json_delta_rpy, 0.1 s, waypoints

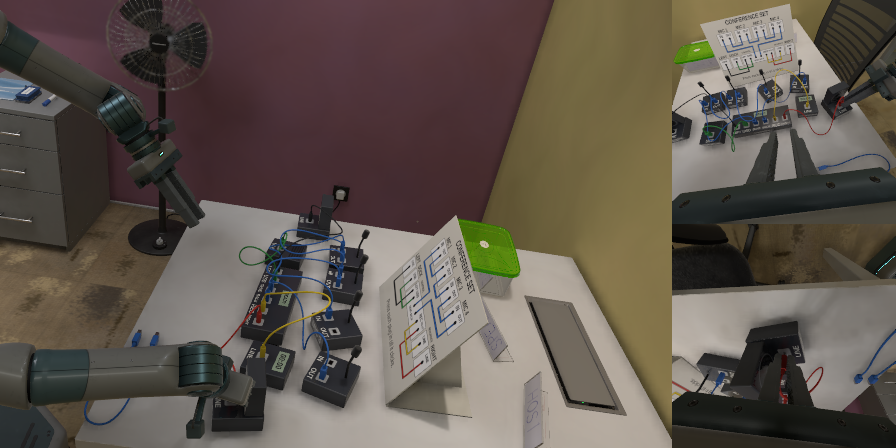R 717 -211 70, 19 55 -81, -95 32 0, 11. L 609 81 285, 61 -17 -78, -26 -96 0, 23. Base. Camera 727 -1003 949, 15 85 -51, 99 -8 15

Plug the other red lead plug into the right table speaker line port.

{"right": {"position": {"x": -0.4, "y": 0.1, "z": -9.2}, "rotation": {"roll": 0.4, "pitch": -0.2, "yaw": -0.1}, "grip": 0.00}, "left": {"position": {"x": 0.4, "y": -0.3, "z": -0.8}, "rotation": {"roll": 0.3, "pitch": 0.5, "yaw": 0.1}}, "base": {"forward": -0.7, "left": -0.8, "turn_left": 0.0}}
